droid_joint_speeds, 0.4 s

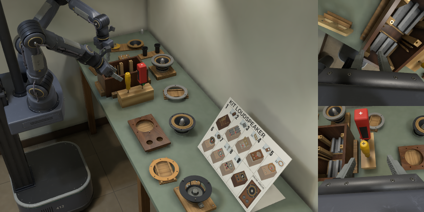R joints 29 1 33 134 93 -18 76, 442 -228 1018, 68 0 -73, 0 -100 0, 79. L joints 3 49 49 91 128 -77 90, 459 21 974, 0 0 -100, 47 -88 0, 34. Torso joints 515. Base. Camera -44 -1750 2109, 33 70 -63, 90 -43 0

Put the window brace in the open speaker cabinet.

[0.00, 0.00, 0.00, 0.00, 0.00, 0.00, 0.00, 0.28, 0.16, -0.24, -0.10, 0.18, 0.14, 0.13, 0.54, 0.68, 0.000, 0.000, 0.000, 0.000]
